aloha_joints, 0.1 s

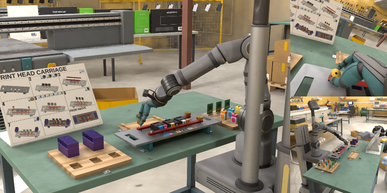R joints -89 -2 -41 125 -55 32 116, 396 275 906, 13 40 -91, 94 -33 -1, 11, tips 13 24 105, 13 56 105, 5 38 53. Torso joints 429. Base. Camera -778 1049 1390, 80 -54 -26, -56 -83 -1
[-1.545, -0.044, -0.715, 2.177, -0.955, 0.562, 2.027, 0.13, 0.013, 0.024, 0.105, 0.013, 0.056, 0.105, 0.005, 0.038, 0.053, 0.429, 0.000, 0.000, 0.000]

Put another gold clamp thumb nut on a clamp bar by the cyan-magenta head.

[-1.541, -0.026, -0.721, 2.176, -0.929, 0.545, 2.008, 0.00, 0.015, 0.037, 0.101, 0.015, 0.042, 0.101, 0.005, 0.037, 0.053, 0.429, 0.000, 0.000, 0.000]
